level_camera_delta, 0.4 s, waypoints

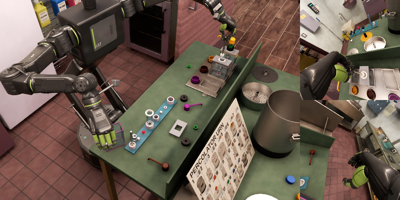R -161 801 567, 0 100 -1, 47 -1 -88, 50, tips 15 14 124, 21 79 125, 4 80 125, -12 80 122, -27 82 109. L 397 785 1192, 0 100 0, -100 0 9, 0, tips 15 -39 124, 23 -54 125, 6 -53 125, -10 -42 56, -22 -41 51. Base. Camera 1066, -1 73 69, 100 1 0

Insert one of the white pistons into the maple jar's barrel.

R500500500500500500501t500501500i500500500m500500500r500501500l500500500 L508507506500499499499t501492497i499505498m500504498r500500500l501500500 B500500500
